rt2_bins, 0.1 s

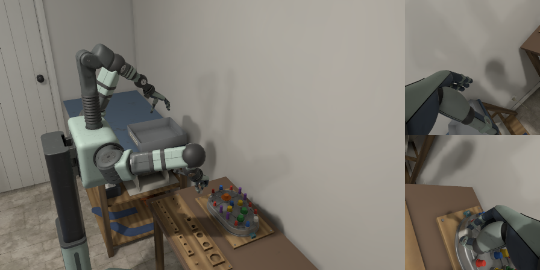R 484 -119 108, -1 0 -100, 91 42 -1, 6, tips 13 27 104, 13 54 105, 6 38 53, -9 35 47. L 462 333 347, 0 0 -100, -100 0 0, 81, tips 13 10 103, 18 -89 104, 3 -89 105, -11 -90 102. Base. Camera -140 -1276 1108, 42 78 -47, 89 -46 3

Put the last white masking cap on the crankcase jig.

0 137 122 127 128 128 123 255 128 128 128 128 128 128 128 128 128 128 128 128 128 128 128 128 128 128 0 128 128 128 128 128 128 128 128 128 128 128 128 128 128 128
